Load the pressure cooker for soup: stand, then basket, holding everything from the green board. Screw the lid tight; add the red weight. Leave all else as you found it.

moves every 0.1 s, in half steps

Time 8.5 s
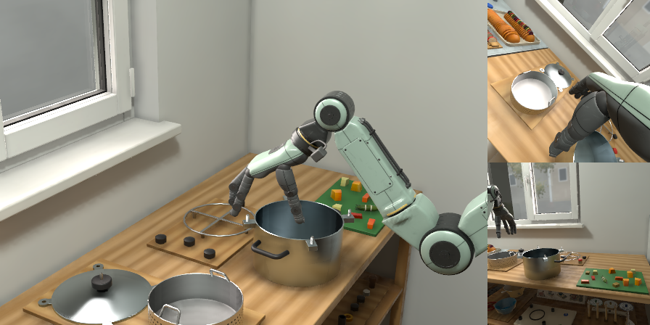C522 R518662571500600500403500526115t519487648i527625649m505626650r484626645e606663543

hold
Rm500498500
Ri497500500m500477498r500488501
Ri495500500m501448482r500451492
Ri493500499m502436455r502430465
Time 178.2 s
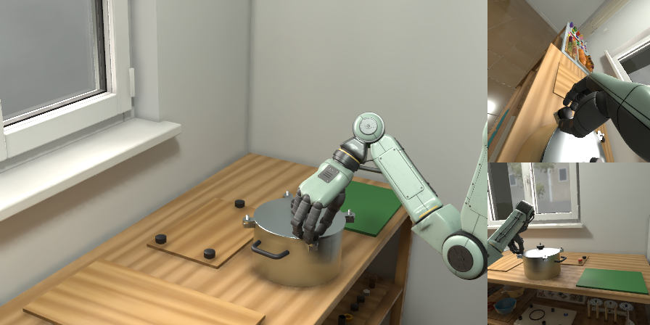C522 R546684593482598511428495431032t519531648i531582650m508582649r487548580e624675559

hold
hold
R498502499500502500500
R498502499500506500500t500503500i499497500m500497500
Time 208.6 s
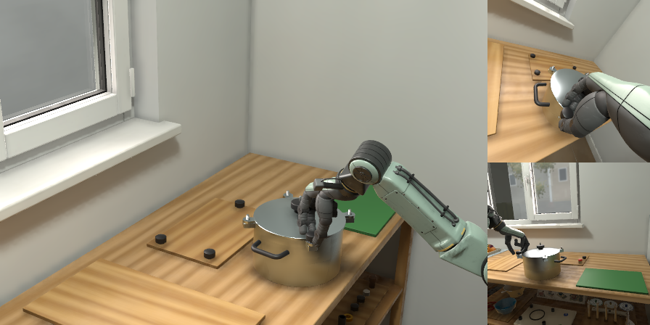C522 R545684592486599499463495593032t520531649i531581651m508581649r487552567e638676547

R499500502506434492500r500498506
R500500500509434491500i499500499r500499506
R500500500509434491500r500499507
R500500500511434492500m500500501r500499506
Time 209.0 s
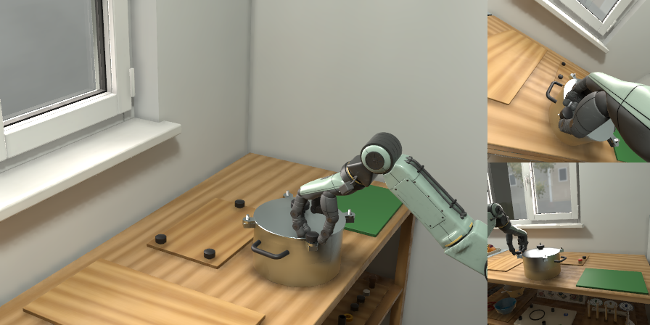C522 R545684592494600500422495562032t520531649i531581650m508582649r487550574e640676546

R500500500512434495500r500498505
R501502498512434495500r500499503
R501502498513432496500
R501500498513432497500
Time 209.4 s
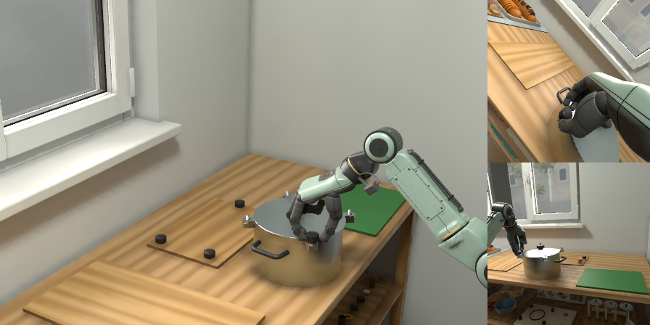C522 R545684592496600508401495515032t520531649i530582650m508582650r487548579e636676546

R500500500512432499500
R502500501511430501500
R504500502510430503500
R504500502507430504500
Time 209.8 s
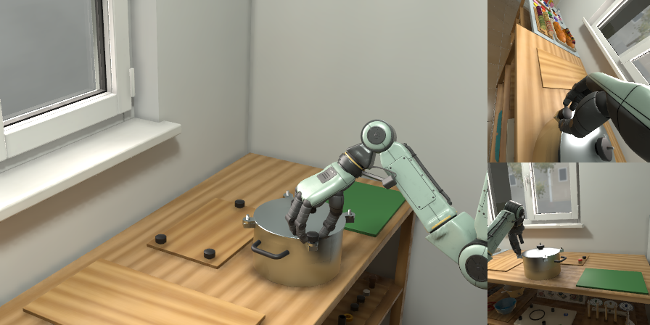C522 R545684592489599513408495462032t520531649i530582650m508582650r487548579e630676552

R502500501505430503500
R501500503504450502500
R501500503500478500500
hold
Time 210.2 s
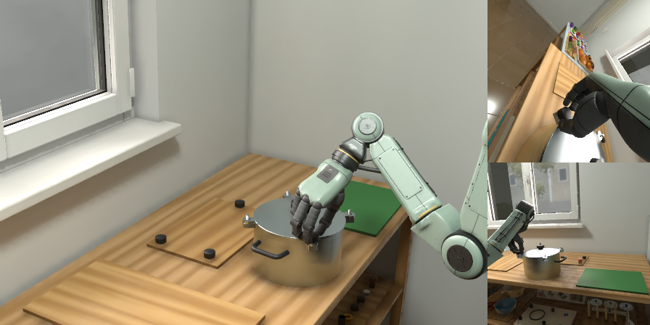C522 R545684593482598511428494431032t520531649i530582650m508582650r487548579e624675559

R501500498
Ri500501500m500499500
R500502500501502498500t500504500i500497500m500495500
R500502500501506498500t500505500i500496500m500494500
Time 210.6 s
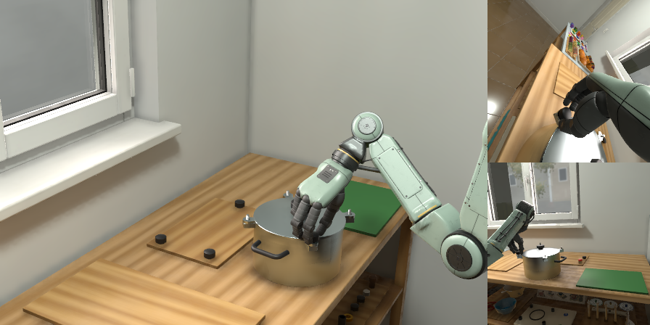C522 R545684592483598511427495431031t520531649i530582650m508580650r487548579e624675559

R501500498500508500500t500505500m500494499
R501500498500508500500t500499500i500496500m500494499
R498500499498514499500t500499500i500496501m500499500
R498500499496524498500i500496500
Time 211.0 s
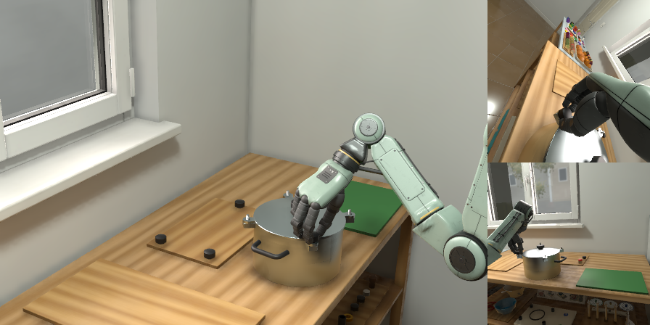C522 R545684592485598511422495437025t519532649i530577650m508576650r487548579e625675557

R500500500496542498500t501503499i500500499m500498499
R500500500495562497500t501508498i500500499m500496498r500500499
R498498499491572495500t501511498i500498499m500494498r500500496
R498498499490574497500t501511498i499496499m500493498
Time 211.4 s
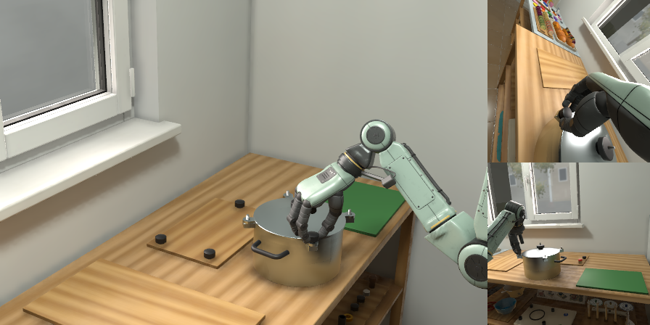C522 R545684592493599511403496475023t519534648i531576650m508576650r487548578e631676551

R498500499488572501500r500500496
R500500500487572503500i499496499r500500497
R500500500487570503500r500500497
R500500500488568505500m500493497r500501497
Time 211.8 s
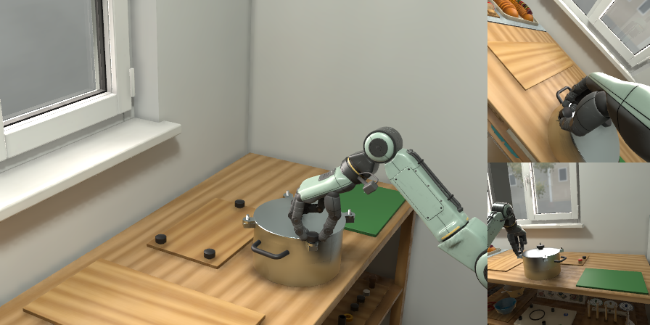C522 R545684592497600504405495530022t519535649i531576650m508576650r487548573e637676546

R500500500487568507500
R501500498489568508500r500501497
R501500498491568509500
R501500498493568510500t502509498r500501497
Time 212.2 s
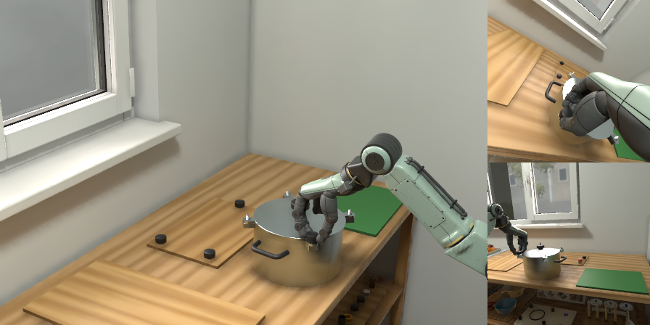C522 R545684592491600499433495574022t518535649i531576650m508576650r487550570e641676546

R502500496493568510500
R502500496495568511500
R500500496495570509500t503509498r500501499
R500500496498572508500
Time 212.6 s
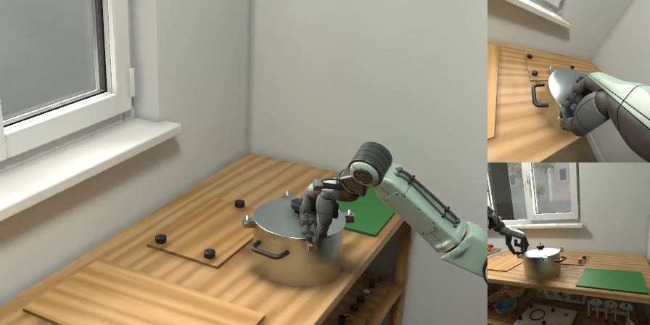C522 R545684592483599502479495598022t518535648i531576650m509576650r487551568e637676548

R498498495499572506500
R498498495501550503500
R499498497500520500500
R499498497
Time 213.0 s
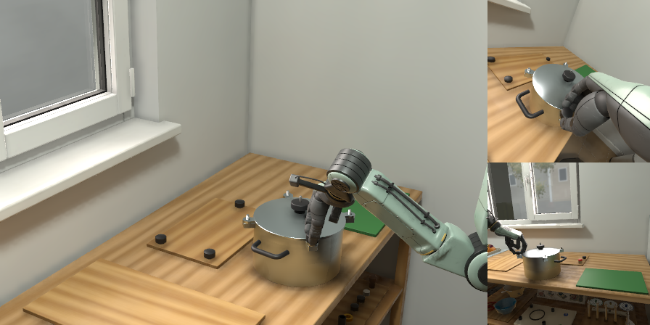C522 R545684592481598509516494599022t518535648i531576650m509576650r487551567e629676549

hold
Rt504508498m499493498
R499498497498498499500t501503499i500498499m500497499
R499498497498494499500t500499500i500501500m501500500
